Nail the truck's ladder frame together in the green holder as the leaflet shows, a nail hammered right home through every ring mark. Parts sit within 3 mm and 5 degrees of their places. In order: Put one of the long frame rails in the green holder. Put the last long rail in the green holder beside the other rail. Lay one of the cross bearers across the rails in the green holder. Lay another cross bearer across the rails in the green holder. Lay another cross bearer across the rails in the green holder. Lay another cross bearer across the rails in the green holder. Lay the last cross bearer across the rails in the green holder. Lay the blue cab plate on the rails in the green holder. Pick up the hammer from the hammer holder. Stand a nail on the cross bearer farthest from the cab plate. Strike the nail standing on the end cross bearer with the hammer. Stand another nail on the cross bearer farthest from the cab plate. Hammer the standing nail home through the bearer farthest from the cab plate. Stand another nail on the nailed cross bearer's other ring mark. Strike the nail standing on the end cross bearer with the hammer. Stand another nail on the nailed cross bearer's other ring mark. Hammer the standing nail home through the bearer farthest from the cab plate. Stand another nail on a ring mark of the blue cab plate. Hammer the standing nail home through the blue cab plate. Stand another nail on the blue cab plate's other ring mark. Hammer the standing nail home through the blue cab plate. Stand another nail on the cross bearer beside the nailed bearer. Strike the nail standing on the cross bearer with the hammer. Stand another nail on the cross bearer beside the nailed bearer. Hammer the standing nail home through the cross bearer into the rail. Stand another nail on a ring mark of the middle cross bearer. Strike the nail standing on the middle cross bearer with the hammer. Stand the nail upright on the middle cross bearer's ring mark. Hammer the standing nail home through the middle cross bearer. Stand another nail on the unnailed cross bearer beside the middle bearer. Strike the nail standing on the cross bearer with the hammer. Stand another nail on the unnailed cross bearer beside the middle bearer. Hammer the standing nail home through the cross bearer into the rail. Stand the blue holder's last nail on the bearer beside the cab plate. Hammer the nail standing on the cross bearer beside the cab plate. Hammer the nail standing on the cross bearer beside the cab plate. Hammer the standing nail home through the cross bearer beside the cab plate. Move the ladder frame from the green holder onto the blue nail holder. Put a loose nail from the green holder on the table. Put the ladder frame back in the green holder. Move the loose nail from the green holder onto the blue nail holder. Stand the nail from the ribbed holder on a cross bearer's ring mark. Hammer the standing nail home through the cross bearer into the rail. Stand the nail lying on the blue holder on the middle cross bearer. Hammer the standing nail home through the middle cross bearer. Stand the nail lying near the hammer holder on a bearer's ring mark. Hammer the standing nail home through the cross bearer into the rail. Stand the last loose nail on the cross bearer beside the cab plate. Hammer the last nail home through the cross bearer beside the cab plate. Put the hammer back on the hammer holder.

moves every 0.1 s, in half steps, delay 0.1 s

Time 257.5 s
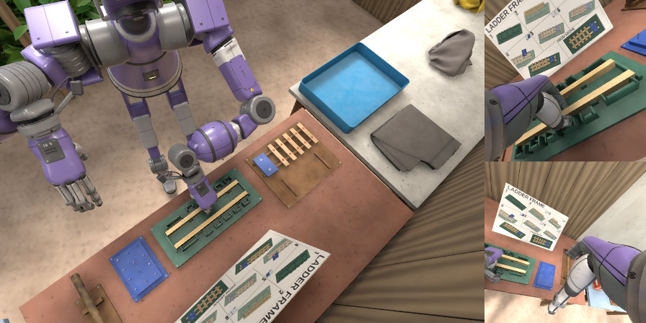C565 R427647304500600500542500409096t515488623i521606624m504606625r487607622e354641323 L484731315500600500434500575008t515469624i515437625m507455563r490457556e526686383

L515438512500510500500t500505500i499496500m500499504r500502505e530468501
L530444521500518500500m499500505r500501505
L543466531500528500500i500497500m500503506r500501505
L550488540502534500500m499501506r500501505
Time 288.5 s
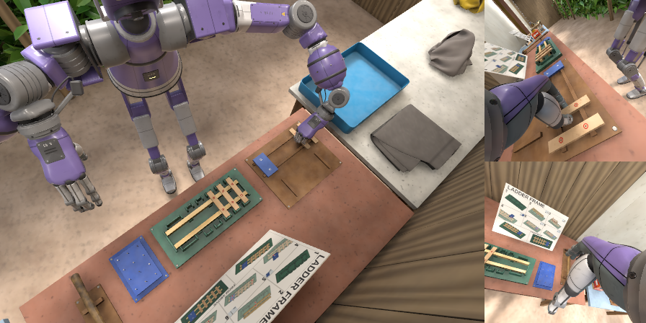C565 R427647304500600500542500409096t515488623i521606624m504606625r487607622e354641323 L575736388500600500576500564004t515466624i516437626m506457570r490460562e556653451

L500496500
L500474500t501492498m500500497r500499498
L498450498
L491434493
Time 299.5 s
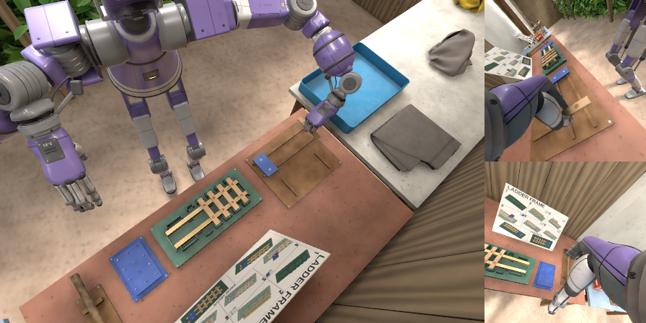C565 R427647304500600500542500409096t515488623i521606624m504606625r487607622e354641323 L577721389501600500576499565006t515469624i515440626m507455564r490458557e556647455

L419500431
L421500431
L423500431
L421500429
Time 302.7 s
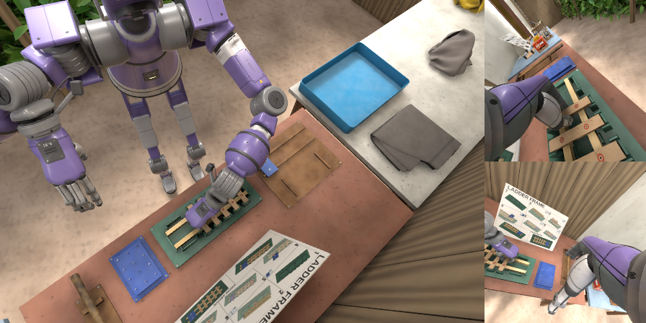C565 R427647304500600500542500409096t515488623i521606624m504606625r487607622e354641323 L480731304499600501576500565006t515468624i515440626m507455564r490458557e533678383

L500502500
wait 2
Lt501496499i501504498
Lt499500500i500501500
Lt500501500i500499500
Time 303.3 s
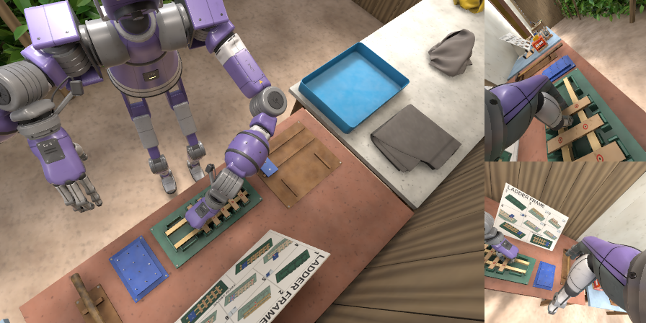C565 R427647304500600500542500409096t515488623i521606624m504606625r487607622e354641323 L480731304499600501576500565007t515469624i516439626m507455564r490458557e533678383

Lt500502500i500498500
Lt500502500i500498500
Lt500503500i499497500
Lt500504500i499494500m500500502r500501503
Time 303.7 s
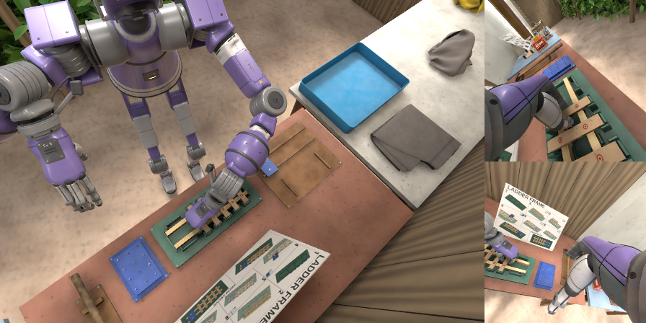C565 R427647304500600500542500409096t515488623i521606624m504606625r487607622e354641323 L480731304499600501576500565011t515472624i515437626m507455564r490458557e533678383

Lt500502500i499496499m500499504r500501505
Lt501500500i500498499m500500505r500502506
Lm500501507r500501505
L502486500m500502505r500501504
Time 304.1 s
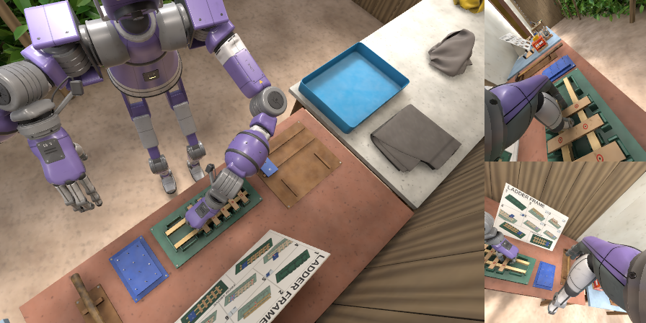C565 R427647304500600500542500409096t515488623i521606624m504606625r487607622e354641323 L480731304499600501576500565014t515473624i515433625m507456570r490460564e533678383

L502460500m500501504e513476495
L517446514t500506500i500495500
L542452539t500511500i500489500m499500502
L564470559t500516500i500484500
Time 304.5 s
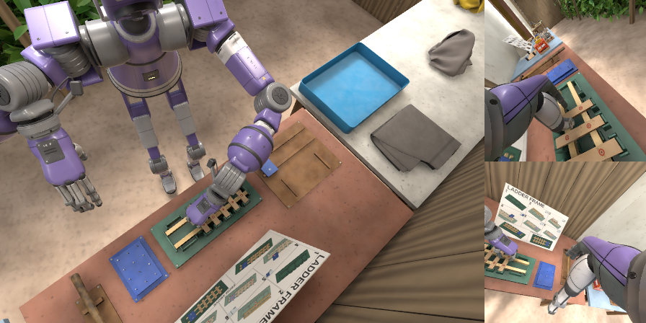C565 R427647304500600500542500409096t515488623i521606624m504606625r487607622e354641323 L485722307500600501576500565021t515478625i515428625m507457574r490460566e539673387

L577486569t500513500i500487500
L581498573
L581502573
L581502573e541478587
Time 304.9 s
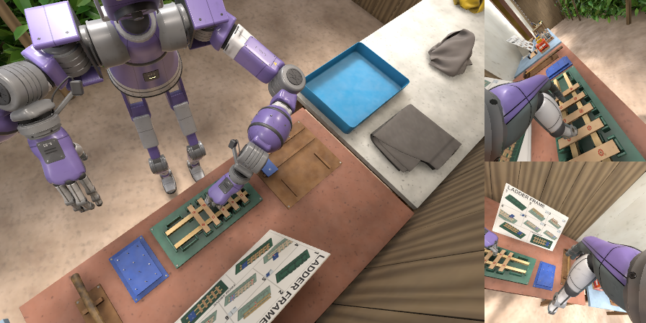C565 R427647304500600500542500409096t515488623i521606624m504606625r487607622e354641323 L501720323499600500576500565039t515490625i515416625m506457574r490460566e550671405

L582500575
L582500575500502500500
L581502573
L581500571
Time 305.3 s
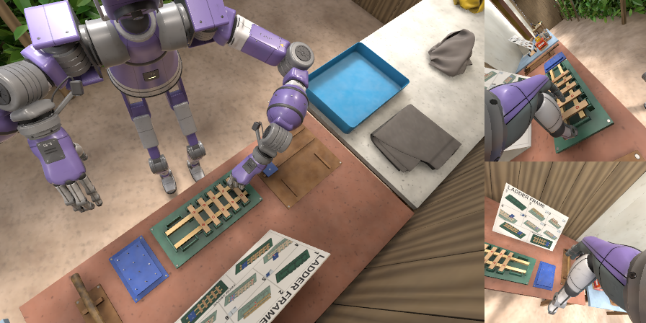C565 R427647304500600500542500409096t515488623i521606624m504606625r487607622e354641323 L519720339500600500576501565040t515491625i515416625m506457574r490460566e556665424

L581500571
L577506569
L573518566
L553530548
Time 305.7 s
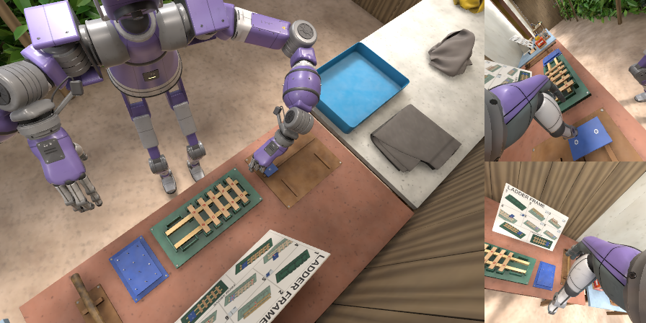C565 R427647304500600500542500409096t515488623i521606624m504606625r487607622e354641323 L536722355499600500576500565040t515491625i515416625m506457574r490460566e557659440

L527540525
L509534507
L502518502
hold
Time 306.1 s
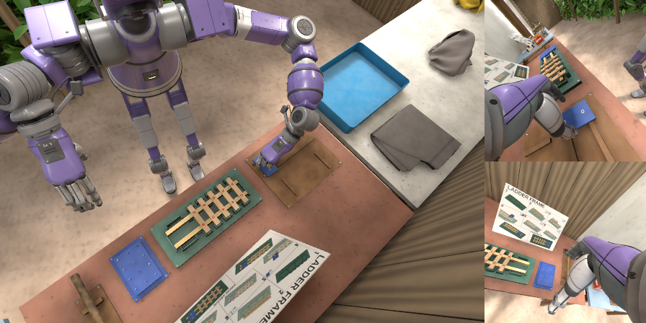C565 R427647304500600500542500409096t515488623i521606624m504606625r487607622e354641323 L539728358499600500576500565040t515491625i515416625m506457574r490460566e557660442

hold
hold
L500516498
L498532498e501504490
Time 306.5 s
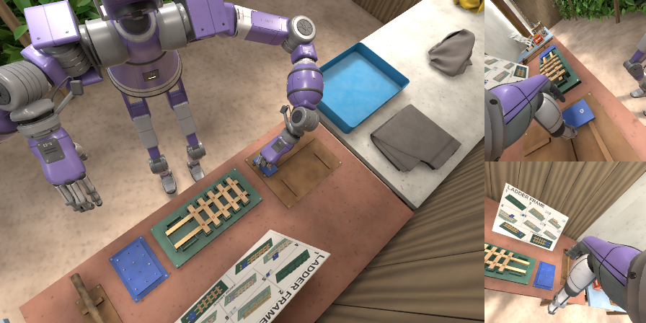C565 R427647304500600500542500409096t515488623i521606624m504606625r487607622e354641323 L539729358500600500576500565040t515491625i515416625m506457574r490460566e557661441

L498538498500500498500e499508490
L500532498498500498500
L500520500
hold
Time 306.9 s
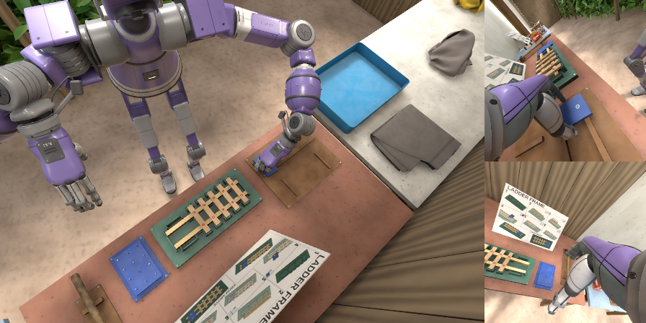C565 R427647304500600500542500409096t515488623i521606624m504606625r487607622e354641323 L539736358500600500576500564040t515491625i515416625m506457574r490460566e557663440

hold
Lt500496500i500503500
Lt500493500i500505500
Lt500494500i500505500
Lt500496500i500505500
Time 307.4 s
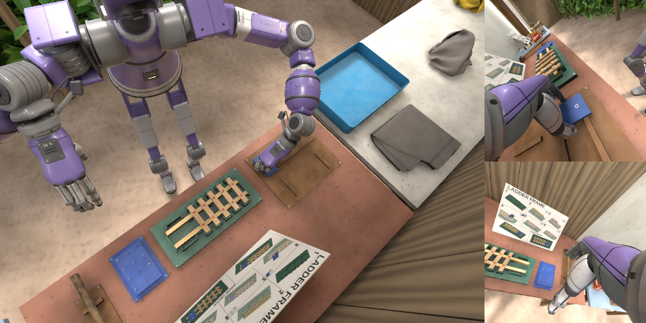C565 R427647304500600500542500409096t515488623i521606624m504606625r487607622e354641323 L539736358500600500576500564032t515486625i515420625m506457574r490460566e557663440

Lt500502500i500505500
Lt500498500i500503500m500500499
Lt500493499i500506499m501500497r500500498
Lt500491499r500500497
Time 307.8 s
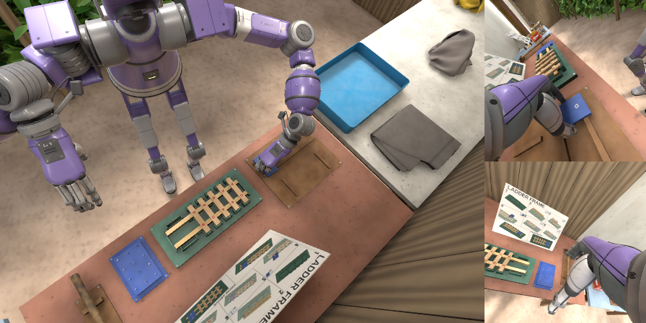C565 R427647304500600500542500409096t515488623i521606624m504606625r487607622e354641323 L539736358500600500576500564032t515486625i515422625m506457573r490460565e557663440

Lt501491499i501507499m500500497
Lm500500497r500500497
Lt500492499m500500497r500500497
Lm500500497
